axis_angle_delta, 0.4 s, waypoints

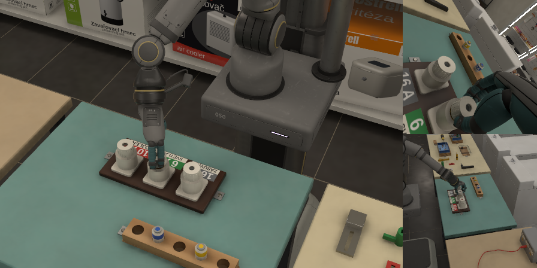R 453 -64 924, 0 0 -100, 89 45 0, 26, tips 12 19 104, 18 58 105, 3 58 105. Base. Camera 1153 365 1775, -65 -31 -69, -43 90 0

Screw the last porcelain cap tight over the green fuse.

position: 0.0 0.0 0.0; rotation: -0.01 -0.01 -1.00 30.8; gripper: 1.1; thumb: 0.4 2.2 -0.7; index: -0.2 -1.5 -0.4; middle: 0.0 -0.7 -0.2
base: 0.0 0.0 0.0
